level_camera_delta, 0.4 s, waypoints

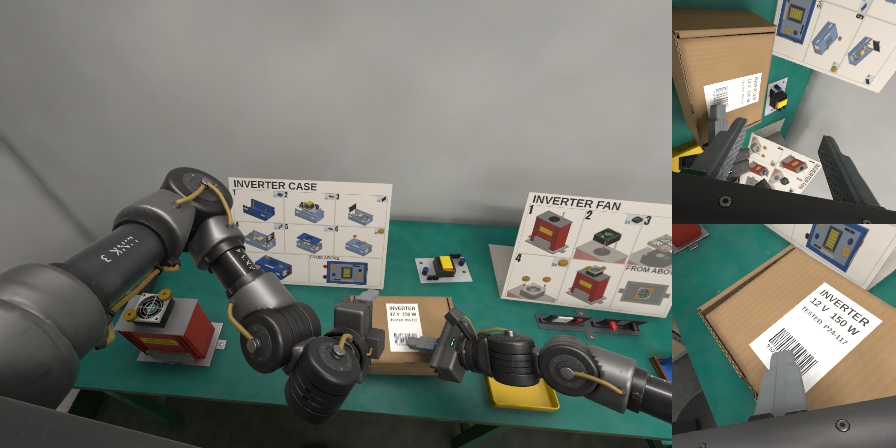R 171 709 275, -64 67 38, 51 0 86, 0. L 63 545 260, 38 62 68, 1 -74 67, 70. Base. Camera 811, 0 75 66, 100 0 0

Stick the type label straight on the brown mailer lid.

R507492499499500499501 L500501501500500500500 B500500500
